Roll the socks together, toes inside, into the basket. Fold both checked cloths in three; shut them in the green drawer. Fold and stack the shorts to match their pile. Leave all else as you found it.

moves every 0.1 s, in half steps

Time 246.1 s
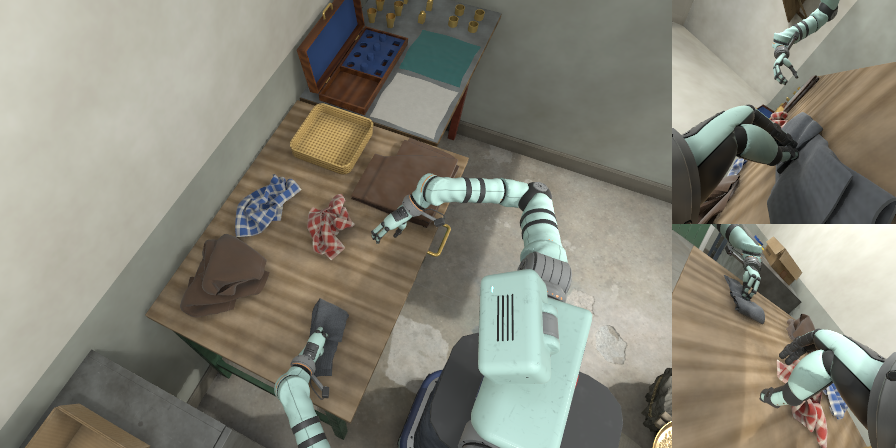C560 R523813416476596490411474462049t513509604i517570605m504570605e625788430 L476833349519583552472556422000t513468605i519458605m503461605e494809245

Lm502512493
Lt505465480
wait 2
L502496502498500500500
L505492505496500501500
L506488507495500503500
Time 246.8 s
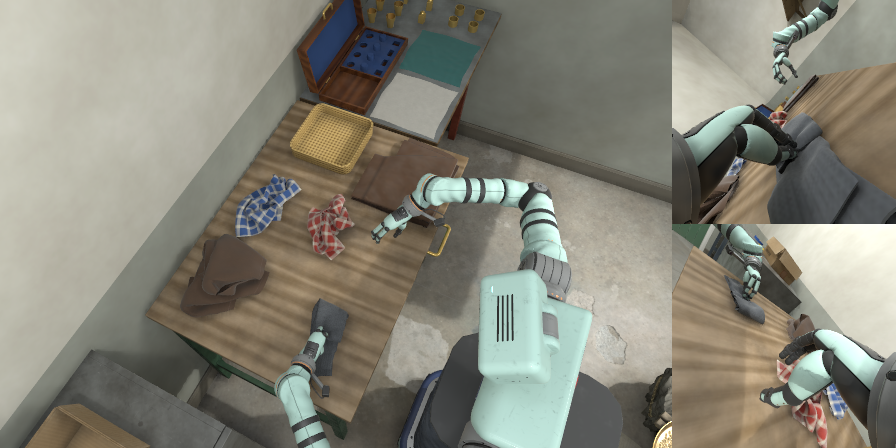C560 R523813416476596490411474462049t513509604i517570605m504570605e625788430 L477833349518584551472555421000t512466605i518459605m503461605e493809245

L504484507491500504500
L504482507485502505500
L504480507483502508500e470458512
L503478505481502508500
L503480504479502506500
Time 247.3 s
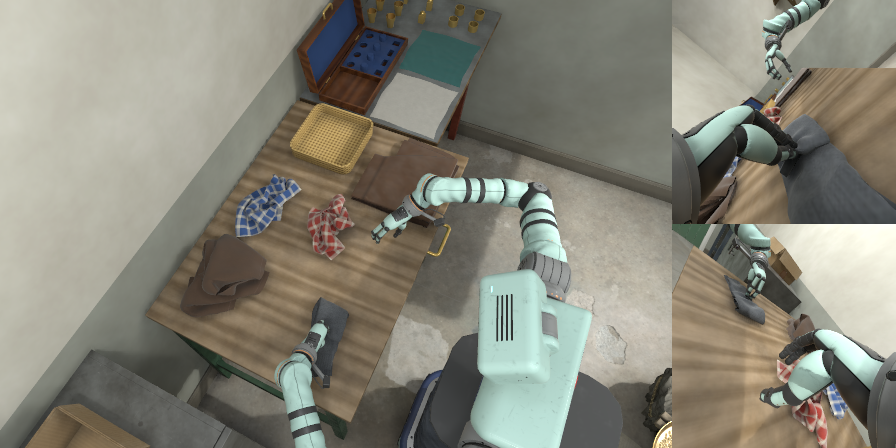C560 R523813416476596490411474462049t513509604i517570605m504570605e625788430 L477829352514591538468541415000t511466605i518459605m503460606e487799248

L503482504481502508500
L502482502483502508500
L502484502487502505500
L502488500491502504500
hold
